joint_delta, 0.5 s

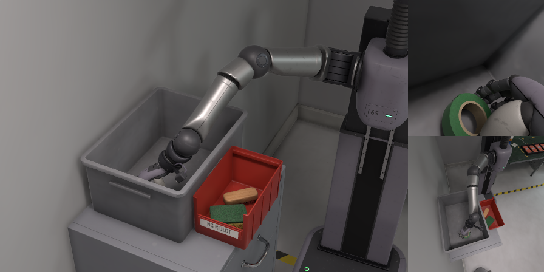R joints 118 42 13 58 102 41 -90, 595 -506 33, 16 5 -99, 29 -96 0, 54, tips 13 7 105, 18 74 106, 3 74 105, -11 69 102. Torso joints 758. Camera 1604 89 1105, -74 -32 -59, -40 92 0

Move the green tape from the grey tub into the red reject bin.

R691489492589513632474485t500517498i500490500m500493499r500499500
